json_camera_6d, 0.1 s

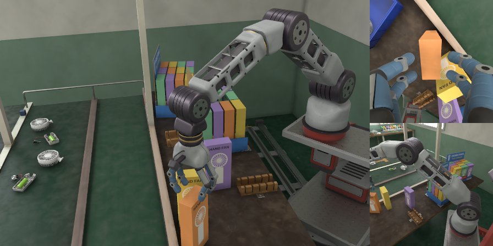R 21 176 977, 4 88 47, -85 -22 48, 54, tips 18 -35 147, 18 35 147, -18 35 147, -18 -35 147. Base. Camera 834, -4 -88 -47
{"arm": {"position": [0.021, 0.176, 0.977], "rotation": [-0.526, 0.420, -0.739, -0.849, -0.216, 0.482], "gripper": 0.054, "thumb": [0.018, -0.035, 0.147], "index": [0.018, 0.035, 0.147], "middle": [-0.018, 0.035, 0.147], "ring": [-0.018, -0.035, 0.147]}, "base": [0.000, 0.000, 0.000]}

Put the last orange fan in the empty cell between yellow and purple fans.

{"arm": {"position": [0.022, 0.189, 0.984], "rotation": [-0.534, 0.415, -0.737, -0.845, -0.226, 0.485], "gripper": 0.049, "thumb": [0.018, -0.032, 0.147], "index": [0.018, 0.031, 0.147], "middle": [-0.018, 0.031, 0.147], "ring": [-0.018, -0.031, 0.147]}, "base": [0.000, 0.000, 0.000]}
